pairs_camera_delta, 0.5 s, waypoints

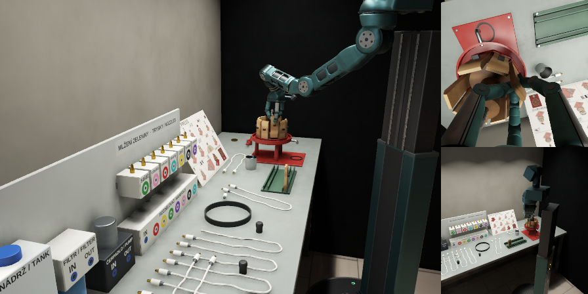R 278 -143 1882, -6 98 21, -86 5 -50, 6, tips 0 -7 149, 16 9 152, -7 4 149. Base. Camera 637, -1 -96 -29

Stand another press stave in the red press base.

position x=+0 y=+4 z=+3 rotation rx=-0.3 ry=-0.2 rz=+0.0 grip=-2 thumb thumb_x=+0 thumb_y=+13 thumb_z=-8 index index_x=-27 index_y=-16 index_z=-18 middle middle_x=+17 middle_y=-10 middle_z=-13 | base forward=+0 left=+0 turn_left=+0.0
